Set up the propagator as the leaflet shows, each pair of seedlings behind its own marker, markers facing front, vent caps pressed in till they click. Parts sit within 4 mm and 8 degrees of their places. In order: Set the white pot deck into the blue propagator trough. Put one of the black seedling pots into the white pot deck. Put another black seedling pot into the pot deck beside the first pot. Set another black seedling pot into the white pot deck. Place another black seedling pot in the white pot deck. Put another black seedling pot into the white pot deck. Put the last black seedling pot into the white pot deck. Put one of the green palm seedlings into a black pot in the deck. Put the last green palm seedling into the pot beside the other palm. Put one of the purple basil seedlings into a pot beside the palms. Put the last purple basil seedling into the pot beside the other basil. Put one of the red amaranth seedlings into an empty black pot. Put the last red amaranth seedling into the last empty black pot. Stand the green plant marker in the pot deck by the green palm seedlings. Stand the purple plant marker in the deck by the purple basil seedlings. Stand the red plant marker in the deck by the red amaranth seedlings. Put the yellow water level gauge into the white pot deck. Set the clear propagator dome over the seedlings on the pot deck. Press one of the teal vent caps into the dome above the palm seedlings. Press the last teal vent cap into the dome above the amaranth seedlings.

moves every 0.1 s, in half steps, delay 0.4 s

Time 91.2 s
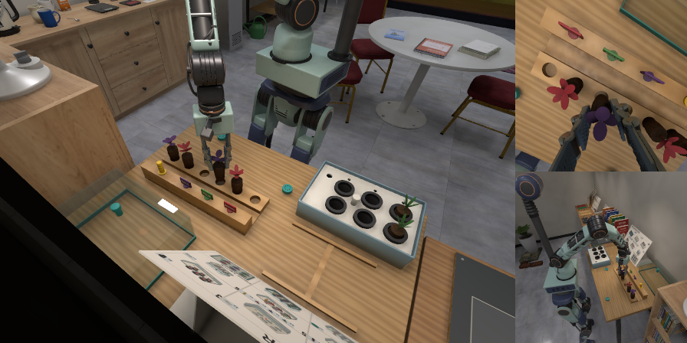C547 R471633387500600500402500478035e467501449

R591486464500522500500
R598496461500522500500
R599500461499522498500
R599500458499522498500
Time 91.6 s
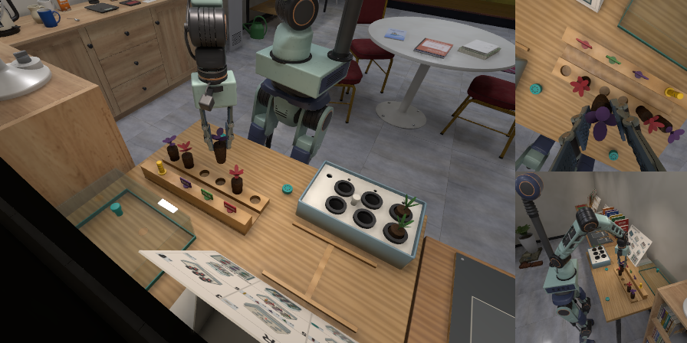C547 R475613385500600500402500481035e474491455

R598498461499522498500e535504451
R597498462499522498500e535508451
R598500461499522498500e542510450
R598502461500522500500e546512449
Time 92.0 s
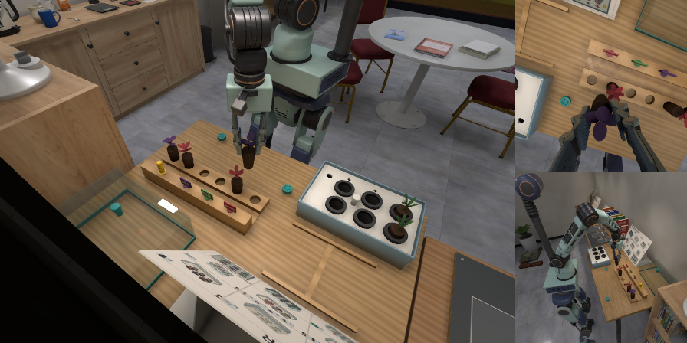C547 R496612377500600500400500497035e483489446

R597500462500520500500
R598498461499522498500
R596500460499522498500
R596500460498520501500
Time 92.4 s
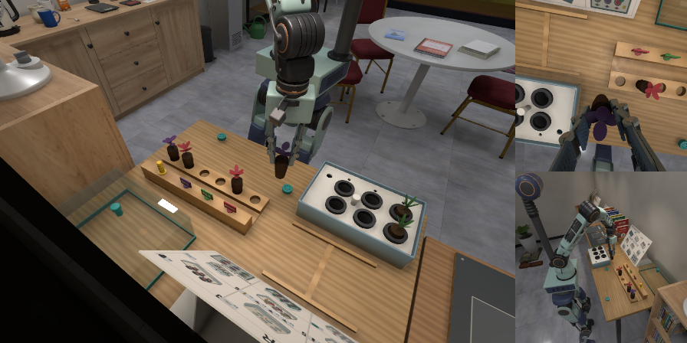C547 R518611368500600501401500514035e492490435

R598500461498520501500
R597500462499522498500e552528460
R597502462499522498500e552534460
R591510464497522499500e555536460
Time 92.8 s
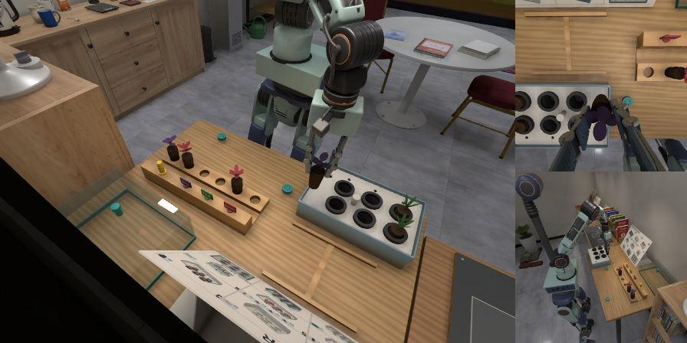C547 R539611360500600501405499531035e503494424

R570532472497516499500e547536466
R546552483499508498500
R520552490499504498500
R505536497
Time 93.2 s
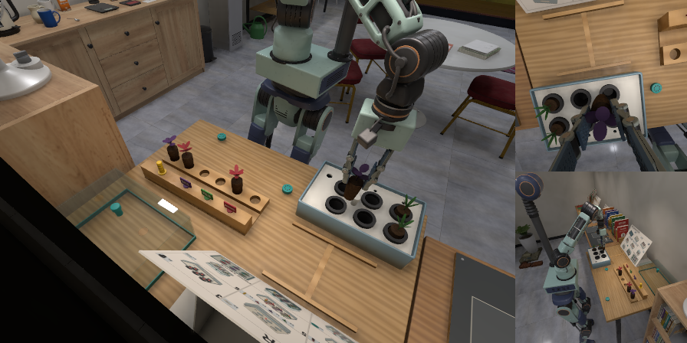C547 R560612351500600501411499546035e516501414

R498518501
hold
hold
R500500500
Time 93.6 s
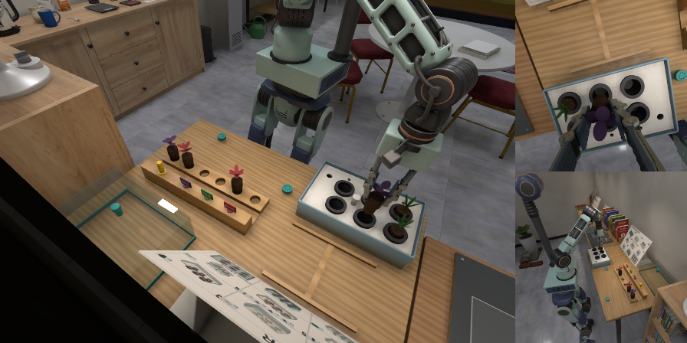C547 R572621347499600501415499553035e524509407

R500504500
R500520500
R500538500
R500552500
R500558500
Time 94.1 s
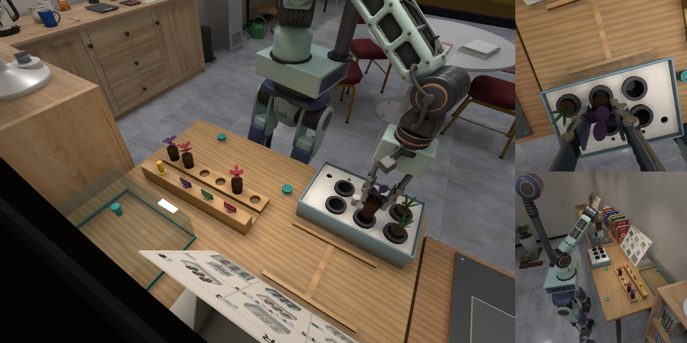C547 R571623347500600500415500553035e524509407

R500548500
R500534500
R500518500
R500508500500498500521
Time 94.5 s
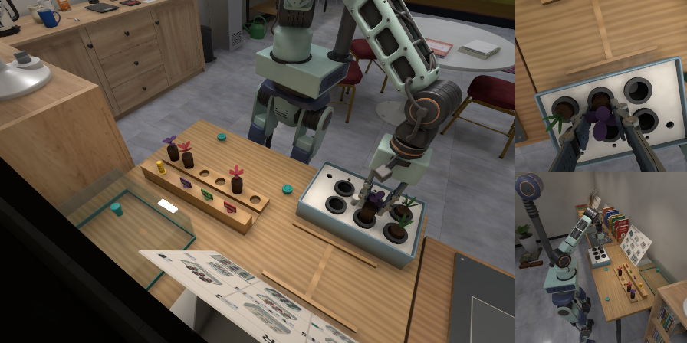C547 R571631347500600501415499553035e525513404

R500502500
R500500500500500500500
hold
hold
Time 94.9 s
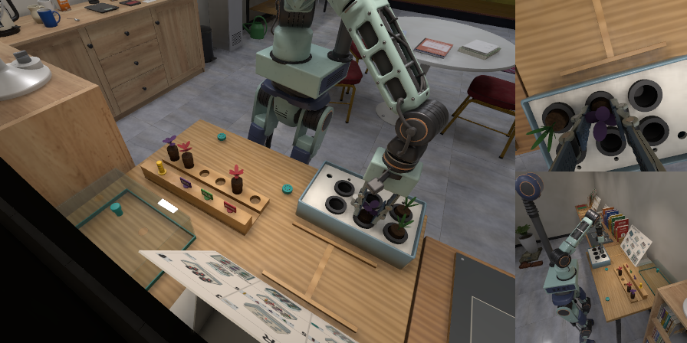C547 R571639347500600500415500553035e526517402

hold
R500474500
R498446501e488472515
R490422504e480458525
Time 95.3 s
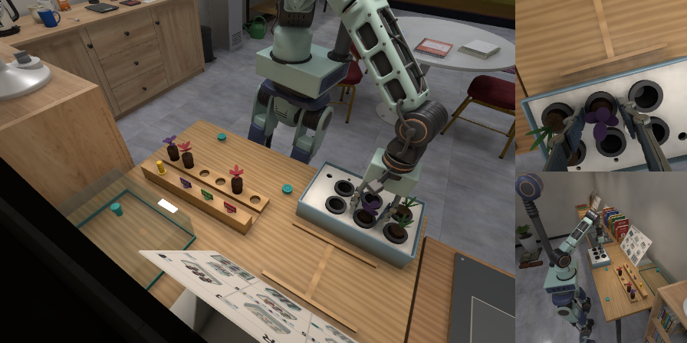C547 R571639347500600501415499553057e526517402

R478418509500498500503e475450532
R450440522500492500500e460450537
R422474538501486502500e445458537
R406494543503484501500
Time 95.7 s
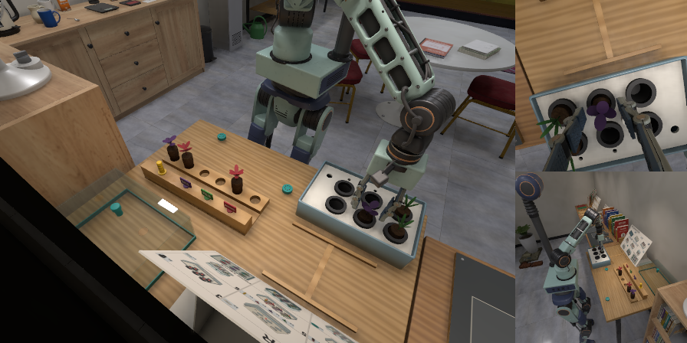C547 R571631347500600500415500553057e525514404

R405502544502486499500
R403506545500486500500
R401506546501484502500
R403504545503484501500
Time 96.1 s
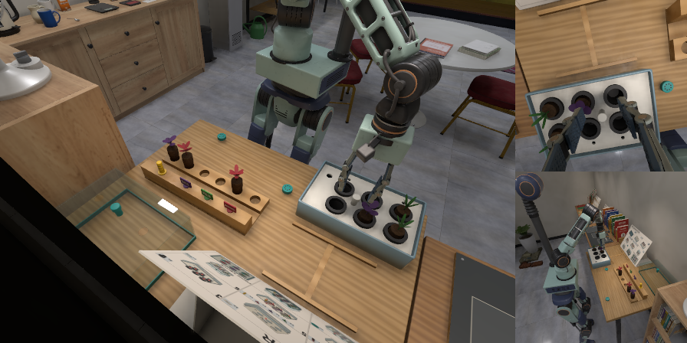C547 R558620353499600500411500546060e517503412

R402504543503486501500e441484542
R403506545500486500500e444488545
R401506546500484500500e447488548
R401504546501484502500e452490547
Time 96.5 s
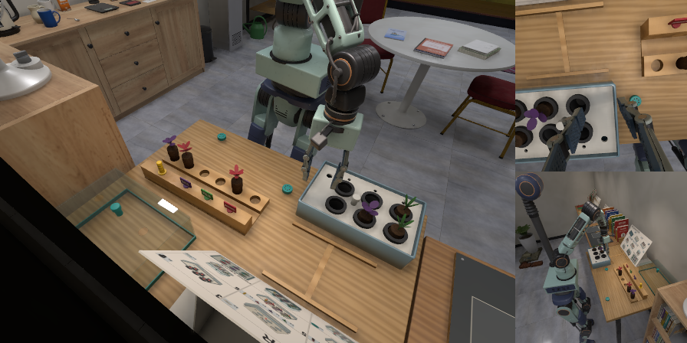C547 R537621363500600500407500536060e504496421

R400504544501484502500
R400506544501486502500
R401506546501486502500
R404504547501484502500
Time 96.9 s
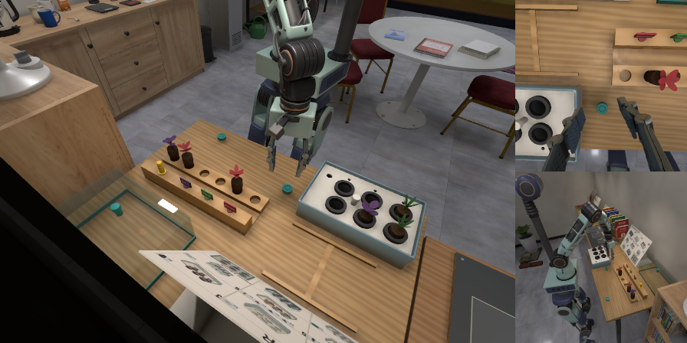C547 R516622373500600500403501525060e492493431

R401504546500484500500
R403504545500486500500e455508552
R401506546501486502500e455512552
R401506546501484502500
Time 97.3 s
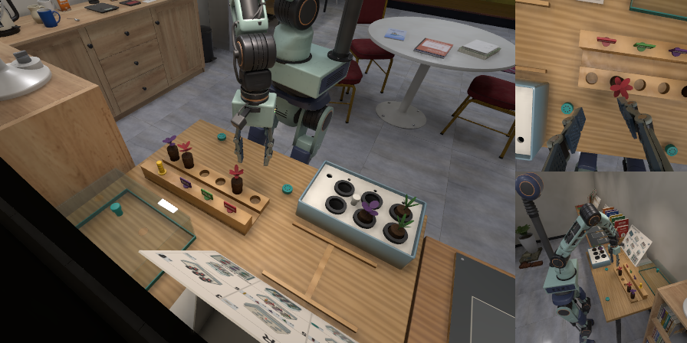C547 R494624383500600500401500513060e482491442

R403506545501484502500
R402504543501486502500
R401504546501486502500
R403504545500486500500
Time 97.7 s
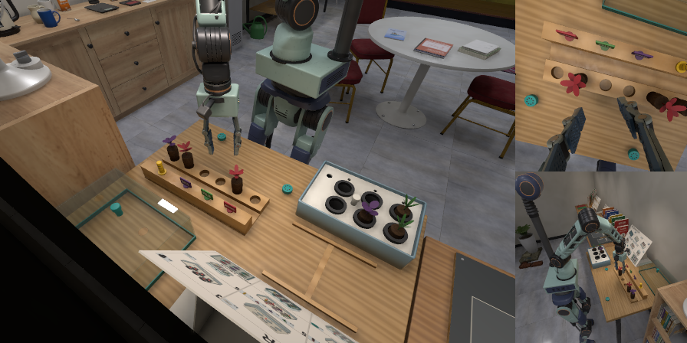C547 R472625393500600500400500502060e473493454

R405506544500486500500e465526549
R410506541501486502500e467528542
R422504538501486502500
R442502528501490502500
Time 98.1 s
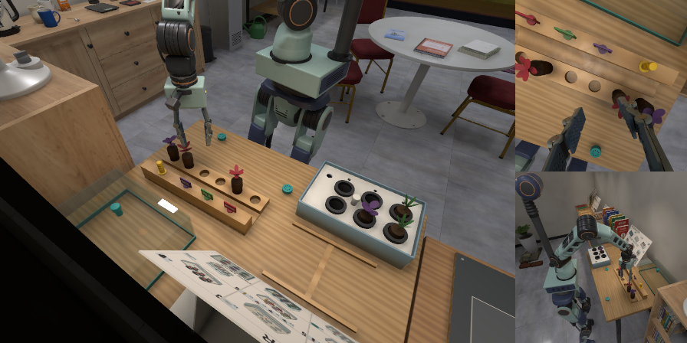C547 R451626402500600500401500490060e465496465

R461502517
R482502509501498502500
hold
hold
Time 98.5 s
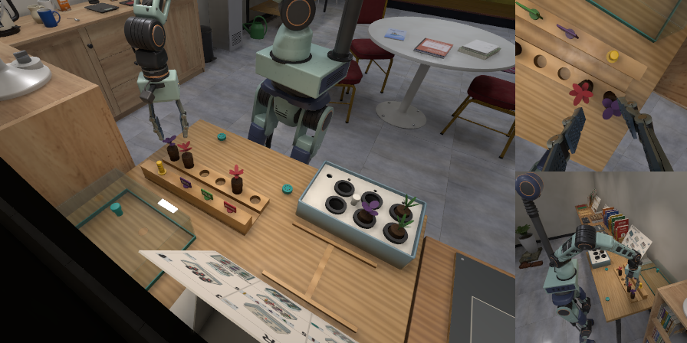C547 R432627411501600500402501479060e458502475

hold
R502520499
R500540500
R499556498
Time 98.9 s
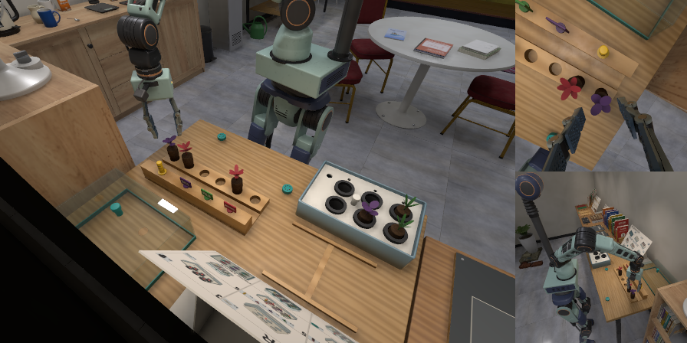C547 R429627413501600500402501478060e456503477

R501560497
R502550499
R500534500e486522497
R500518500e491514501
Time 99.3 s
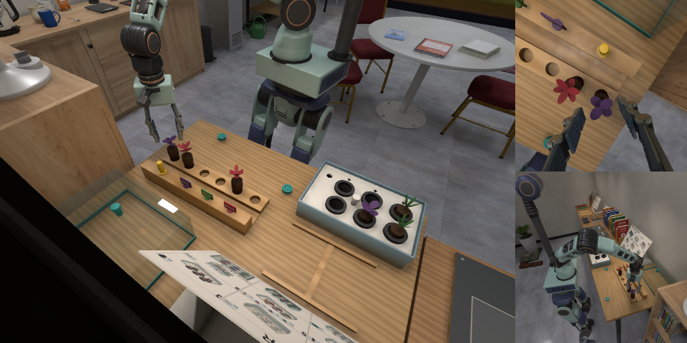C547 R429633413500600500402500478060e455505475

R500508500
hold
hold
R500500500500500500467
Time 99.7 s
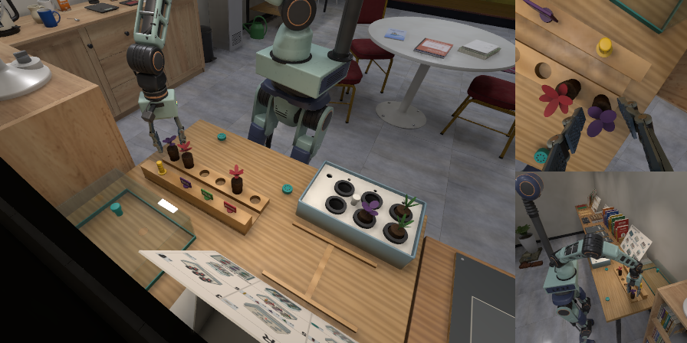C547 R429642412500600501402501478060e451512472

hold
hold
hold
hold
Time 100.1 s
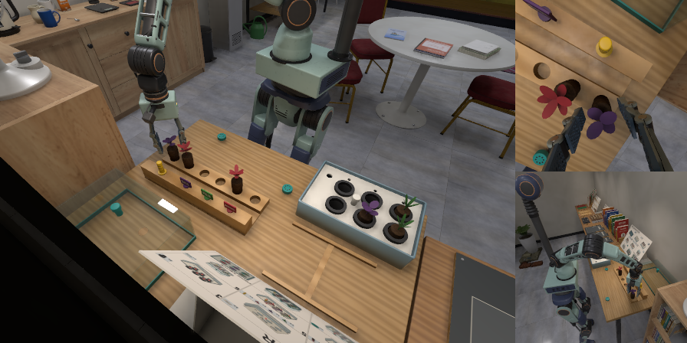C547 R429643412500600500402500478060e451512472

hold
hold
hold
R500474500
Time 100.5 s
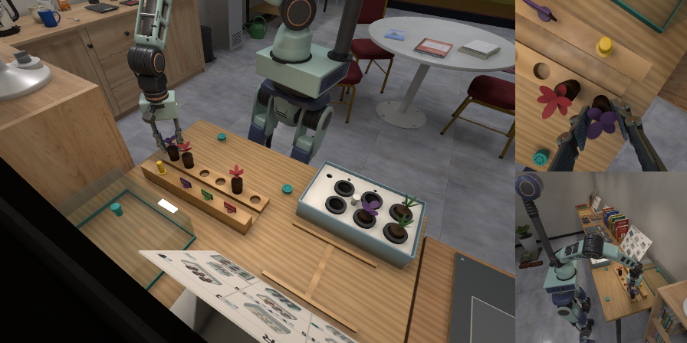C547 R429643412500600500402500478039e451512472

R501446502
R501418502
R502404499
R510400496499502498500
R525410491e538454519
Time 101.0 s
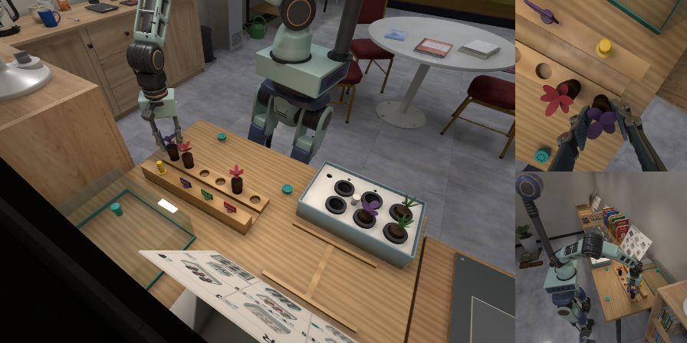C547 R429639412500600500402500478039e452511472

R555442482502508499500e536460501
R582472472502514499500
R596492465500516500500
R602498463500514500500
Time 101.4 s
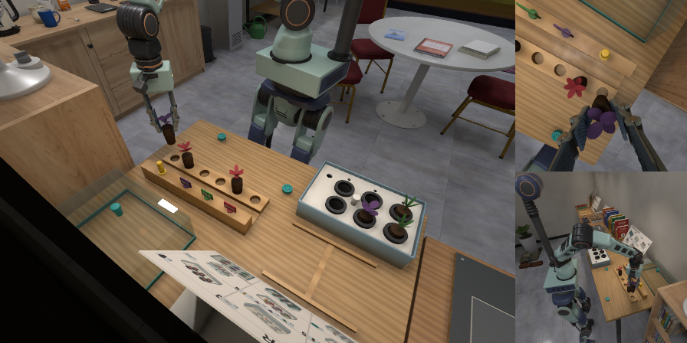C547 R431619412500600499402500479039e459500477

R602500466499514498500
R599500466499514498500e532482468
R602500466501516497500e530486465
R602500466501516497500e532486461
